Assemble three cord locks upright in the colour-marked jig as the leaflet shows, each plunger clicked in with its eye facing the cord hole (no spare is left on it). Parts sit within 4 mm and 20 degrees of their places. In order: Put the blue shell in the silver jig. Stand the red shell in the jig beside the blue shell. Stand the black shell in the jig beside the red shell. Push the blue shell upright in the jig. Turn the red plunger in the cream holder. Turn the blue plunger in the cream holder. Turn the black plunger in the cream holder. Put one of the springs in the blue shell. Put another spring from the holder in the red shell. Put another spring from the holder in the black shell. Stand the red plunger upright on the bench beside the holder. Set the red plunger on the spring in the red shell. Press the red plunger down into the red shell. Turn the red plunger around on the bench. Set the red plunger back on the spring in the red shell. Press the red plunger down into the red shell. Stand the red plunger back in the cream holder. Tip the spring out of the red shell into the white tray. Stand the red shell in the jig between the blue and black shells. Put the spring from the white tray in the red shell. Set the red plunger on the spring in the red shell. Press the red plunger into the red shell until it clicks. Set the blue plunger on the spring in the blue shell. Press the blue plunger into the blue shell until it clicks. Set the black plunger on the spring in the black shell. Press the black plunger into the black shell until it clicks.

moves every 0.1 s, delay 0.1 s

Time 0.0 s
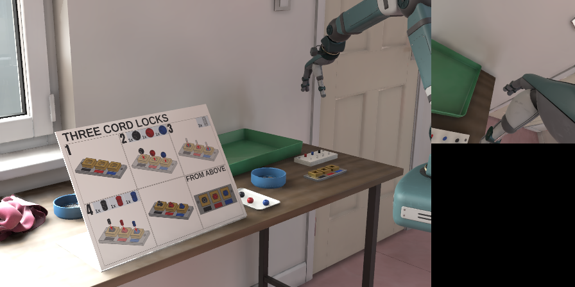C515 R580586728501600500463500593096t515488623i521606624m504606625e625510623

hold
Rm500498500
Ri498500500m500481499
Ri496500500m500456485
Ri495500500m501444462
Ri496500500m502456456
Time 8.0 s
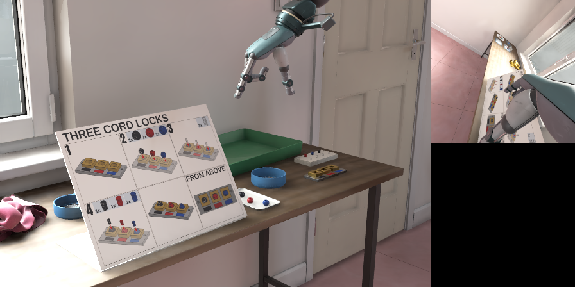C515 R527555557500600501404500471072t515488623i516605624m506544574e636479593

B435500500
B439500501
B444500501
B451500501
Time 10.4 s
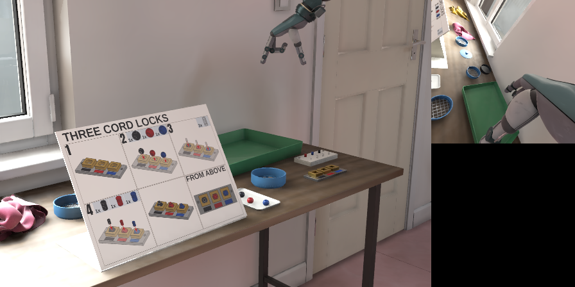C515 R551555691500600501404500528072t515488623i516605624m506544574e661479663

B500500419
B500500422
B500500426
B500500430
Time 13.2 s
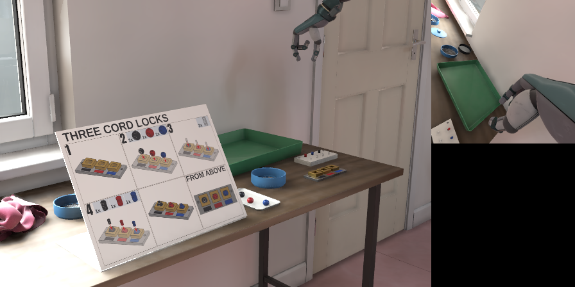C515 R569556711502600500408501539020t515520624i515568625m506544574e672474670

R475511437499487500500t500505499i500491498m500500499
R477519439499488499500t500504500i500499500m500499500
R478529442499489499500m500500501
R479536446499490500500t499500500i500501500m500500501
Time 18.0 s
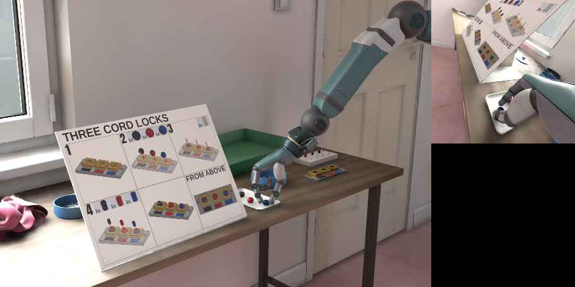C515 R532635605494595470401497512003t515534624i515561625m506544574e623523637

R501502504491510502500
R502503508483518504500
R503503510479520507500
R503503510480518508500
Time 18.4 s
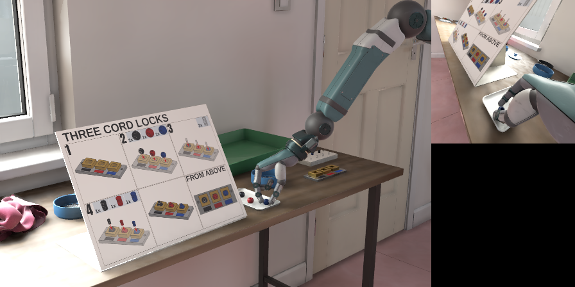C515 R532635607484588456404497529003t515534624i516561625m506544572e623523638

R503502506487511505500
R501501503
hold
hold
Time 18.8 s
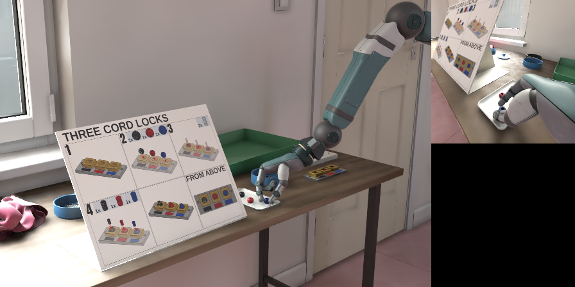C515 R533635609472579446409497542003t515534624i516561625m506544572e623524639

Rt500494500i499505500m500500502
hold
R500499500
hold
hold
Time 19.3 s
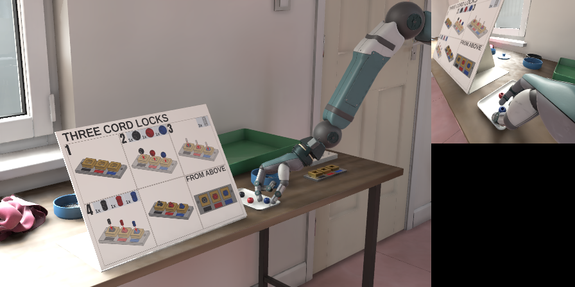C515 R532635609473580446409497542011t515529624i515565625m507544574e623524639

R500499500
R500498500
R500499501501500498500
R501500502501500496500
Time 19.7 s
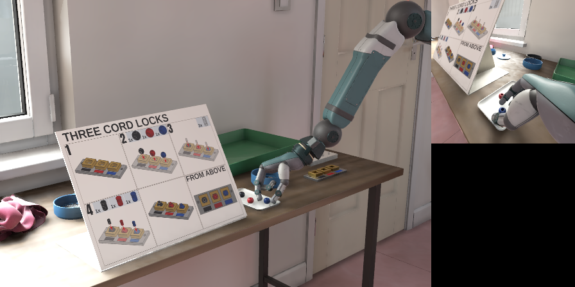C515 R533635609474580446409498542011t515528624i515565625m507544574e623523639

hold
hold
hold
R499502501t500504500i500497500
R498503502
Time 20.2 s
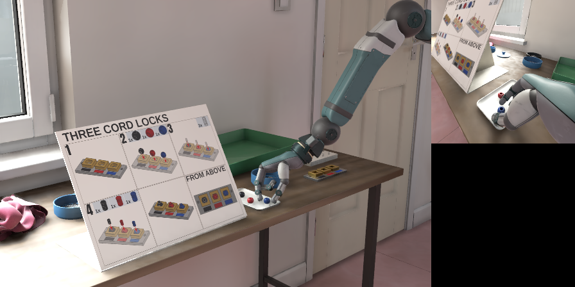C515 R533635609475581447409500542011t515528624i515565625m507544574e623523639

Rt500504500i500497500
R499500501500500500500t500503500i500496500
Rt501500500i500499500m500500499
hold
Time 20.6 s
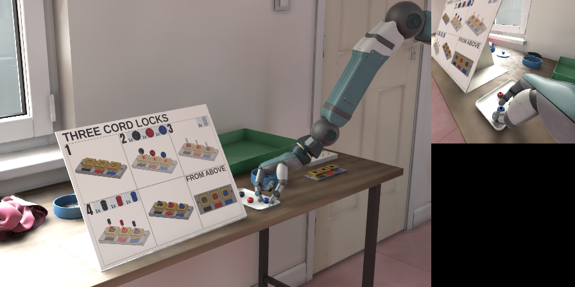C515 R532636610475581447409500542005t515532624i515562625m507544574e623523640

Rt500501500m500500498
Ri500499500
hold
hold
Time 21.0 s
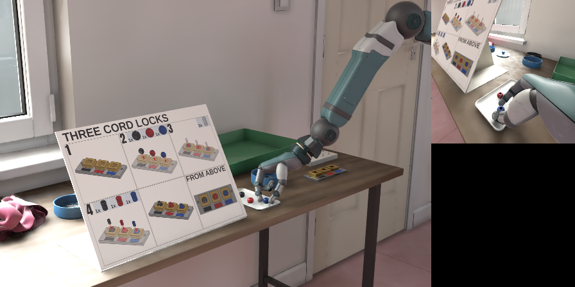C515 R532636610475581447409500542005t515532624i515562625m507544573e623523640

R502491502502499501500
R505480505504497501500
R513472514511492504500t500501500
R521469522518487506500
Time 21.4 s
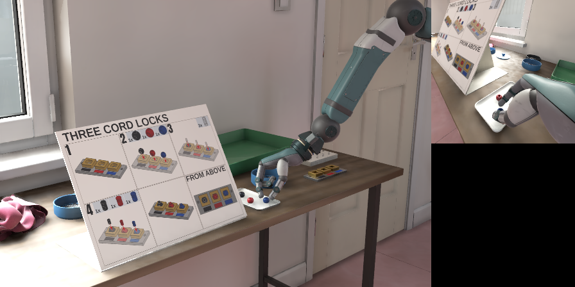C515 R534630612476583450408497539004t515533624i515561625m507544572e625516641

R525471526521485507500i500499500m500500502
R518482518515490504500t500501500m500500501
hold
Rt500499500m500500501
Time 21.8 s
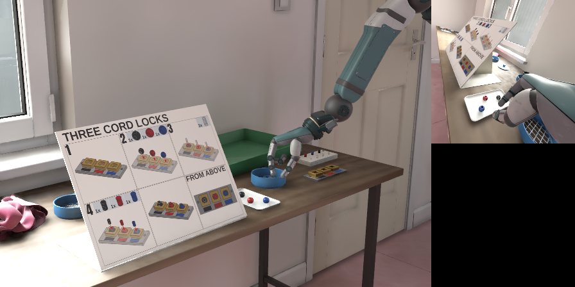C515 R542621621476591467404482521003t515534624i516560625m507544573e631506645

R500500500t500496500i500503500
R499494499t500494500i500505500
R497489497498501500500
R490494490493504498500
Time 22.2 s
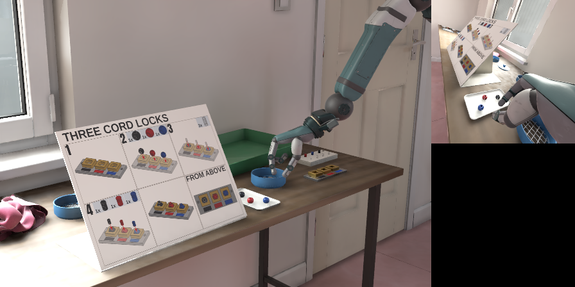C515 R541620621476591466404482521008t515530624i516563625m507544574e631505645

R483506482488508496500
R481520481485510495500
R484529485485511495500
R490530491488509496500
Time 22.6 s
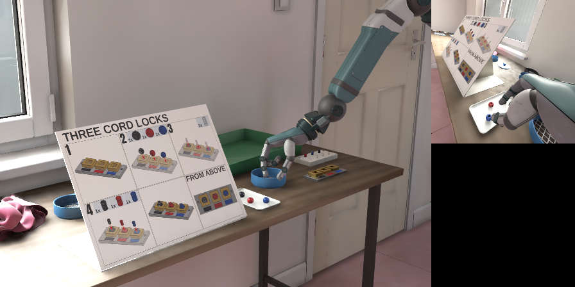C515 R535624613476586454406493535011t515528624i516565625m507544574e627514641

R494527494492506498500
R496520497495504499500
R498513499
R500506500
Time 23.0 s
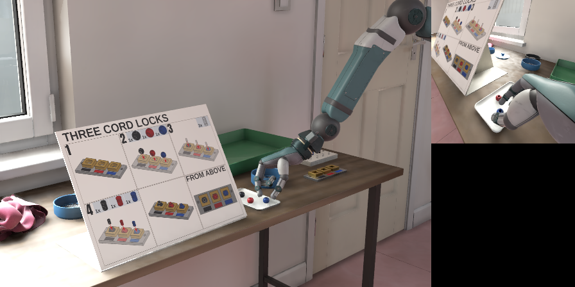C515 R533633611475581447409500542011t515528624i516565625m507544574e623521640

R501503501
hold
hold
R498501500t500502500i500499500
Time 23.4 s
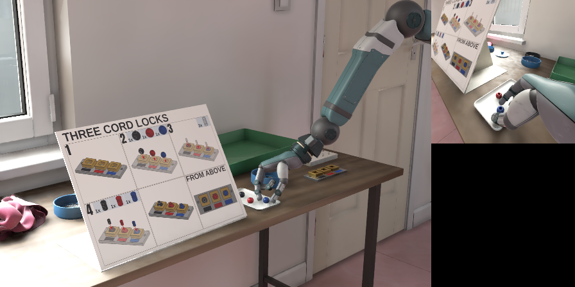C515 R533635611475581447410500543011t515528624i516565625m507544574e623523640

R497503500t500505500i500496500
hold
Rt500502500i500498500
Rm500500499
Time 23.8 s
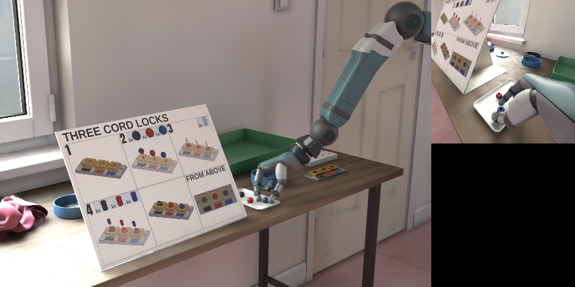C515 R532636611475581447410500543006t516532624i516562625m507544574e622524640

Rt500501500i500499500
Rt499501500m500500498
hold
Rt499501500
Ri500499500
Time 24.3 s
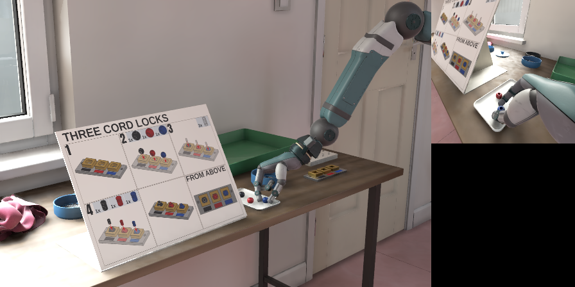C515 R532636611475581447410500543005t516532624i516561625m507544572e622524640

R500499500t499502500
R502491502502499501500
R505481505504497502500i500498499
R512472514511492504500
R521469522518487506500
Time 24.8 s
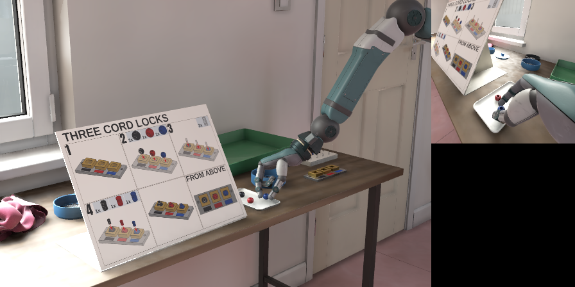C515 R533632612475582449409498541004t515533625i516561626m507544572e624520641

R526470527522485507500t501502499
R529473529524484507500
R530478530525484506500
R532483532525485506500
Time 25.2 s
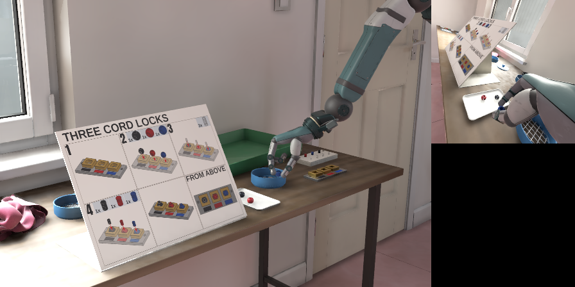C515 R545619625474593473404477514004t516533624i516561625m507544572e634502647

R533489533525485506500
R534494535526486506500
R535498536526486505500
R535501537527487505500
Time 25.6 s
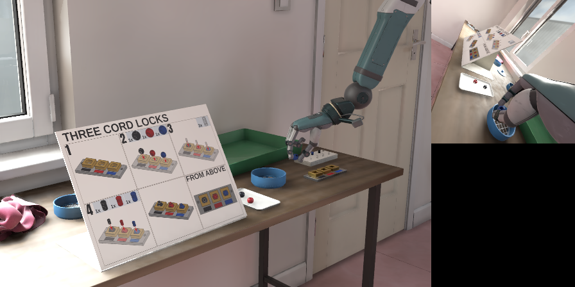C515 R557615639469595499406469487004t516533624i516561625m507544572e639495651

R535505537527488504500
R535508537527488504500
R534511536528489503500
R533514536528490502500
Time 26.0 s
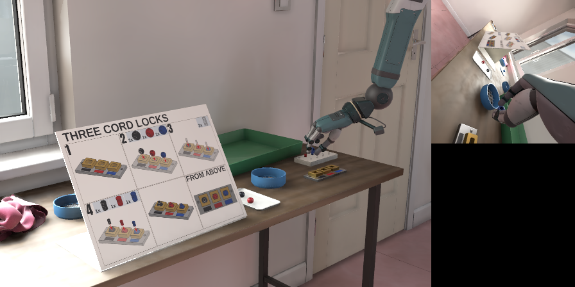C515 R573616657458585532414475455004t516533624i516561625m507544572e641492657

R531517534526491502500
R528519530524492501500
R522519525520494500500
R517518520515496500500
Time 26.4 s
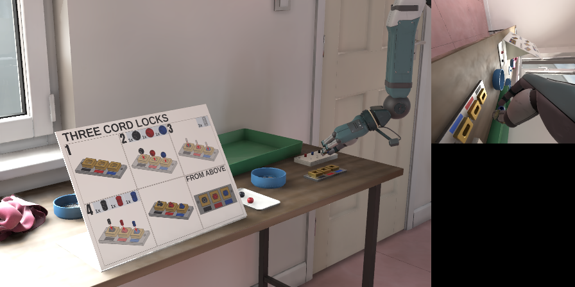C515 R585623671450567555422492438004t516533624i516561625m507544572e634500663

R510515513509498500500
R505513506
R502508502501500500500
hold
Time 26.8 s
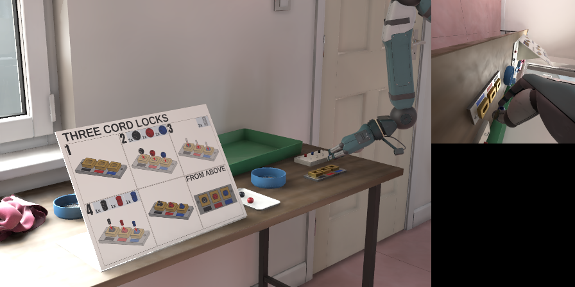C515 R589629675448561560424499435004t516533624i516561625m507544572e630506665

hold
hold
R505502499
R510505498500499500500
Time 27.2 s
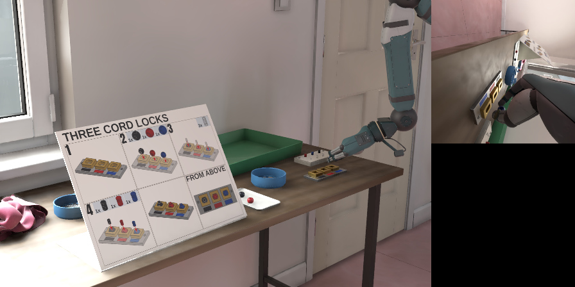C515 R590629675448561560424499435004t516533624i516561625m507544572e630506665

R513507497501499500500
R512507497
R508507498
R503506499
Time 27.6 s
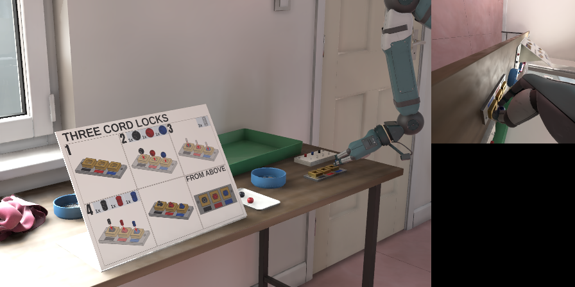C515 R594632674448560560424500435004t516533624i516561625m507544572e628509665

R501504500500500499500
hold
hold
hold
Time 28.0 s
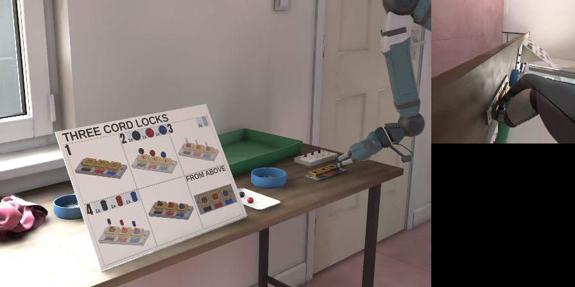C515 R595633674448561560424500435004t516533624i516561625m507544572e627511665

hold
hold
hold
R501500500
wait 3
R497491498498500500500
R493481493494501500500
R484472484486504500500
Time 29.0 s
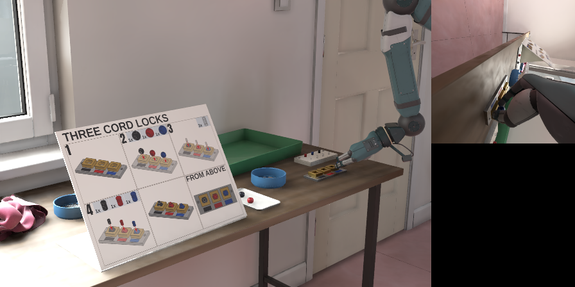C515 R594631674449562559424499435004t516533624i516561625m507544572e630506664

R474468475479507499500
R467468469474509498500
R464470466473510498500
R462476464472510497500
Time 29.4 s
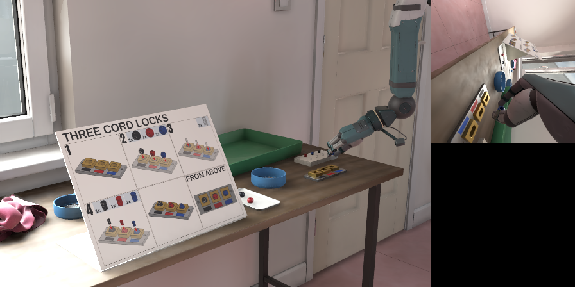C515 R583619662455579542417482447004t516533624i516561625m507544572e642491658

R460483462472511496500
R459489461473511496500
R459493461473512495500
R459498461474513495500
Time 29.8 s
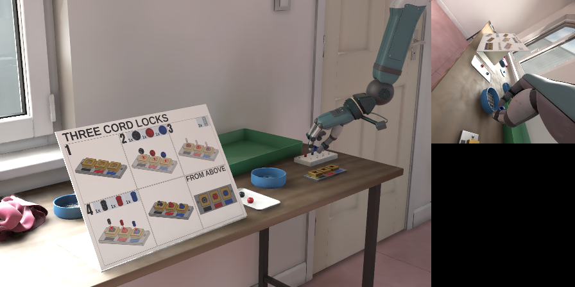C515 R566613646465593514409470471004t516533624i516561625m507544572e643490652

R459501461474513495500
R460506462474514494500
R461511463475515493500
R463517466476515493500
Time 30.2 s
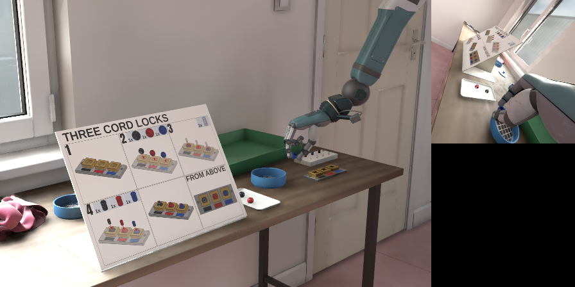C515 R551613630473596488404473497004t516533624i516561625m507544572e638496648

R466523469476515494500
R470527473478515494500
R474528477481514495500
R479525482484512496500
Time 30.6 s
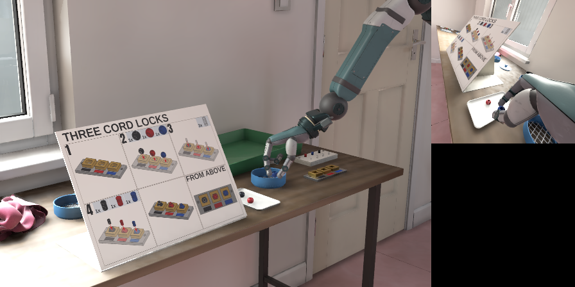C515 R537622616478589461404488526004t516533624i516561625m507544572e629510643

R485521487488509496500
R491517492493506498500
R495513496496503499500
R498507499
